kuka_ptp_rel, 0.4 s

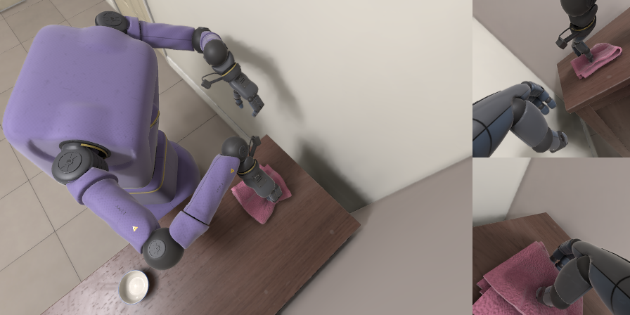R joints 107 46 -85 105 52 -103 98, 632 -290 33, 1 -3 -100, 71 -70 3, 37, tips 17 14 105, 26 67 106, 7 67 106. L joints 87 13 -53 105 45 -87 35, 594 -24 92, 14 -11 -99, -79 58 -17, 43, tips 17 -11 106, 26 -70 106, 7 -70 106. Torso joints 139. Camera 564 -497 776, -2 40 -92, 100 -3 -4

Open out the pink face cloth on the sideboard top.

R: PTP_REL {A1 1.10, A2 -3.65, A3 1.35, A4 -1.74, A5 1.70, A6 -5.11, A7 3.46}
R: GRIP(51.6)
R: SET_thumb({thumb_x 0.0, thumb_y -6.9, thumb_z 0.1})
R: SET_index({index_x 0.0, index_y 7.5, index_z 0.1})
R: SET_middle({middle_x 0.0, middle_y 5.6, middle_z 0.0})
L: PTP_REL {A1 0.08, A2 -1.52, A3 -0.55, A4 -2.53, A5 0.29, A6 1.78, A7 -1.95}
L: GRIP(30.5)
L: SET_thumb({thumb_x 0.1, thumb_y -3.4, thumb_z -0.4})
L: SET_index({index_x 0.0, index_y 4.8, index_z 0.0})
L: SET_middle({middle_x 0.0, middle_y 4.5, middle_z 0.0})
